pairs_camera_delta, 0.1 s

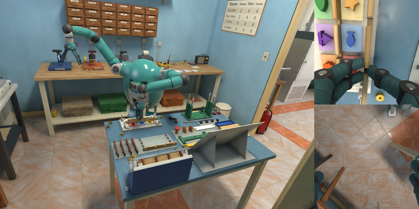R -670 -340 1418, -9 89 45, 97 19 -17, 126, tips 0 -75 146, 12 74 147, -12 74 147. L -132 101 1346, -14 88 46, 37 48 -80, 1, tips 0 8 145, 12 -10 146, -12 -10 146. Base. Camera 805, 9 -89 -45

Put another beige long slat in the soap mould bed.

R: position x=+0 y=+0 z=-1 | L: position x=-7 y=+14 z=+16 rotation rx=+0.3 ry=+0.0 rz=+0.2 grip=-1 thumb thumb_x=+0 thumb_y=-18 thumb_z=-10 index index_x=+0 index_y=+14 index_z=-7 middle middle_x=+0 middle_y=+14 middle_z=-6 | base forward=+0 left=+0 turn_left=+0.0
